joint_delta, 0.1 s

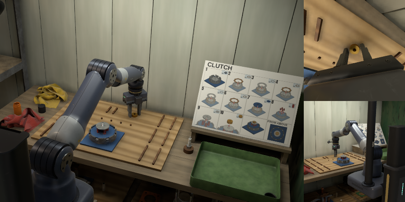R joints 6 67 40 0 73 -51, 696 -66 26, 1 -1 -100, 71 -70 1, 39. Torso joints 448. Base. Camera -720 -532 938, 84 23 -49, 29 -95 6

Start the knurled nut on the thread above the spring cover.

R500500500500500500484 B500500500
